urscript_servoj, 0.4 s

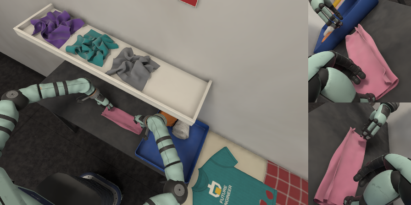R joints 78 48 -68 78 120 -64 -19, 578 -100 880, -1 -3 -100, 26 97 -3, 28, tips 13 19 104, 18 60 105, 4 60 105. L joints 78 50 -78 70 140 -58 -48, 584 137 837, 1 -6 -100, -15 99 -6, 28, tips 13 -20 104, 18 -60 105, 3 -60 105. Torso joints 215. Base. Camera 292 -223 1776, 45 12 -89, 46 -88 12
servoj([1.3662, 0.8407, -1.1910, 1.3675, 2.0962, -1.1197, -0.3379]) # right
rq_move(166) # right
set_thumb([0.013, 0.019, 0.104]) # right
set_index([0.018, 0.060, 0.105]) # right
set_middle([0.004, 0.060, 0.105]) # right
servoj([1.3607, 0.8693, -1.3632, 1.2184, 2.4373, -1.0115, -0.8398]) # left
rq_move(167) # left
set_thumb([0.013, -0.020, 0.104]) # left
set_index([0.018, -0.060, 0.105]) # left
set_middle([0.003, -0.060, 0.105]) # left
set_torso([0.215])
set_base([0.000, 0.000, 0.0000])

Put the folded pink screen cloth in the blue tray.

servoj([1.3669, 0.8391, -1.1915, 1.3661, 2.0942, -1.1188, -0.3365]) # right
rq_move(160) # right
set_thumb([0.013, 0.018, 0.104]) # right
set_index([0.017, 0.061, 0.106]) # right
set_middle([0.004, 0.061, 0.105]) # right
servoj([1.3086, 0.8150, -1.3373, 1.1300, 2.4850, -1.0339, -0.9601]) # left
rq_move(160) # left
set_thumb([0.013, -0.018, 0.104]) # left
set_index([0.017, -0.061, 0.105]) # left
set_middle([0.003, -0.061, 0.105]) # left
set_base([0.000, 0.000, 0.0001])
